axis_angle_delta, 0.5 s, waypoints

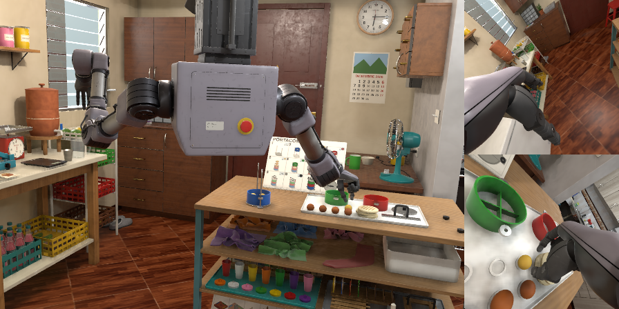R 437 -698 849, -26 -17 -95, 35 -94 7, 19, tips 15 22 125, 23 70 126, 5 44 74, -11 40 66, -27 38 59. L 592 425 1214, 0 0 -100, -100 0 0, 96, tips 15 12 123, 26 -105 124, 5 -106 125, -16 -106 122, -40 -102 103. Base. Camera -1214 258 1357, 96 -23 -18, -23 -97 4

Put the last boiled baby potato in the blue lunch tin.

right position: 0.1 0.1 -3.4; gripper: 2.0; thumb: 0.0 -0.1 0.0; index: 0.0 0.1 0.0; middle: 0.0 0.0 -0.1; ring: 0.0 0.0 0.0; little: 0.0 0.0 0.0
base: 0.0 0.0 0.0
